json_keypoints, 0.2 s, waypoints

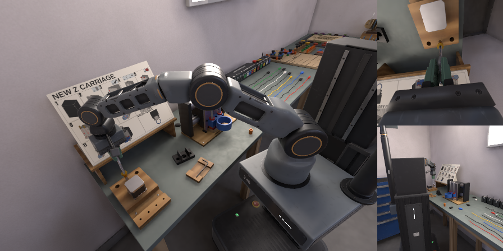R 585 -292 184, 1 -1 -100, 94 33 0, 9. Base. Camera 509 241 637, -30 -74 -61, -90 43 -8
{"arm": {"points": [584.6, -291.5, 304.3, 571.3, -297.1, 184.2, 599.1, -287.4, 184.3]}, "base": [0.0, 0.0, 0.000]}

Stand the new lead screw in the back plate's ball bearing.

{"arm": {"points": [583.8, -291.7, 324.7, 571.5, -297.0, 204.6, 597.6, -287.9, 204.7]}}
